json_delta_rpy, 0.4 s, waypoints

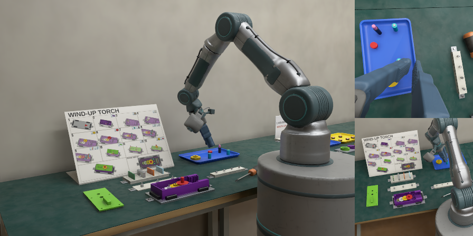R 557 -107 884, -20 -35 -92, -86 52 -1, 9. Base. Camera -553 1026 1245, 76 -64 -15, -65 -76 -2

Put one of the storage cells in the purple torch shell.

{"arm": {"position": {"x": 17.1, "y": -8.9, "z": -2.1}, "rotation": {"roll": 10.7, "pitch": -11.2, "yaw": -38.3}, "grip": 0.40}, "base": {"forward": 0.1, "left": -0.6, "turn_left": 0.0}}
